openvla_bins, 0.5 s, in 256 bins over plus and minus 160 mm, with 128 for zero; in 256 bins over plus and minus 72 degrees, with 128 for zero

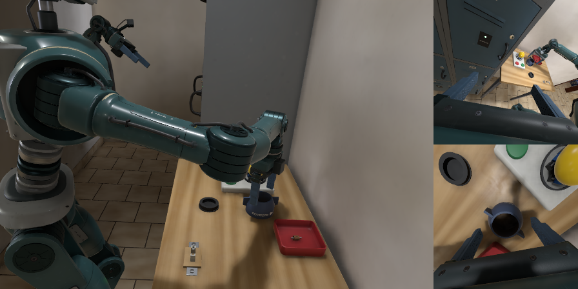R 131 136 876, -8 92 39, 55 -29 79, 100. L -287 -313 1165, 74 67 -2, -11 10 -99, 110. Base. Camera 1386, 7 -92 -40

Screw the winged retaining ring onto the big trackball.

125 159 141 128 128 128 231 128 128 128 128 128 128 255 128 128 128
